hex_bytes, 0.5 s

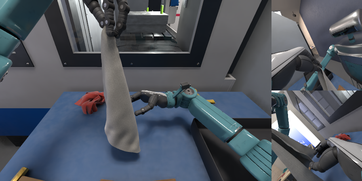R -9 304 315, -67 4 -75, -75 0 67, 27, tips 15 26 124, 21 68 125, 4 67 125. L -49 47 260, 25 84 -47, -86 42 29, 0, tips 12 -46 124, 21 -50 126, 4 -53 126. Base. Head 0 36. Camera 468, 0 58 81, 100 0 0

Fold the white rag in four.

804870915800800800B89800800800800800800800800800800800800800800800FFE800800800800800800800800800800800800800800
